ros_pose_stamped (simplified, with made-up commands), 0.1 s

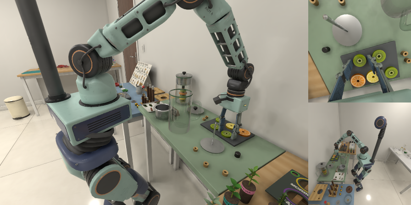R 440 -368 813, 1 0 -100, 34 94 0, 56. Base. Camera -177 -501 1205, 65 64 -40, 69 -72 -3
pose: {position: {x: 0.4398, y: -0.3683, z: 0.8129}, orientation: {x: 0.171, y: 0.985, z: -0.001, w: 0.004}}
gripper: {position: 0.0556}
base: {forward: 0.0000, left: 0.0000, turn_left: 0.000}

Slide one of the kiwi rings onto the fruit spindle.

pose: {position: {x: 0.4398, y: -0.3682, z: 0.8129}, orientation: {x: 0.171, y: 0.985, z: -0.002, w: 0.004}}
gripper: {position: 0.0406}
